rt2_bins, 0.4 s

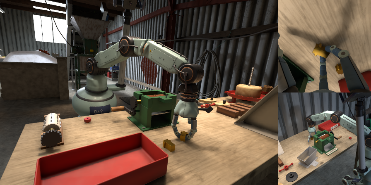R 625 186 22, 1 0 -100, 50 -87 0, 79, tips 0 -111 127, 15 2 148, -16 2 149. Base. Camera 996 -246 314, -85 48 -22, 49 87 5

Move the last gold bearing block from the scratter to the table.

0 128 128 128 128 128 128 112 128 152 143 144 135 131 112 135 131 128 128 128
